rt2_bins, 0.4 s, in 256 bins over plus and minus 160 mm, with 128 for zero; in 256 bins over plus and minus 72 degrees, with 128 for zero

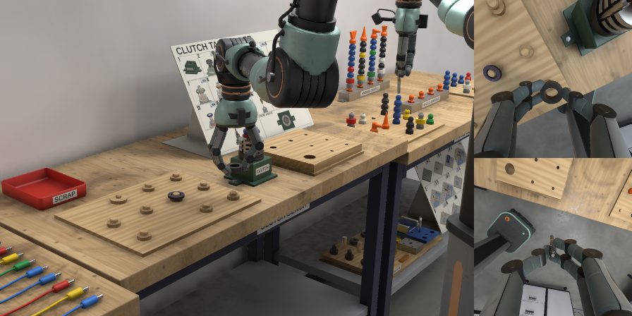R 546 -187 234, 1 -1 -100, 77 -64 1, 0, tips 0 -8 145, 12 8 147, -12 0 145. L 436 267 77, 0 0 -100, -2 -100 0, 24, tips 0 20 145, 12 -21 146, -12 -21 146. Base. Camera -861 702 567, 90 -30 -33, -32 -95 1

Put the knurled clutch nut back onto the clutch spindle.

0 128 128 128 128 128 128 255 128 128 128 128 128 128 128 128 128 151 112 176 128 128 174 237 128 128 128 128 128 128 128 128 128 128 128 128
